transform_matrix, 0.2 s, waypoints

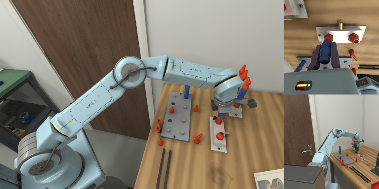R 716 -253 99, 15 -12 -98, -65 -76 -1, 25. Camera 263 -406 633, 35 64 -69, 81 -57 -12
matrix: 0.742 -0.654 0.147 0.716 -0.644 -0.756 -0.117 -0.253 0.187 -0.008 -0.982 0.099; gripper: 0.025

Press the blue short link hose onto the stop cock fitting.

matrix: 0.745 -0.654 0.131 0.717 -0.643 -0.756 -0.120 -0.251 0.178 0.005 -0.984 0.099; gripper: 0.000
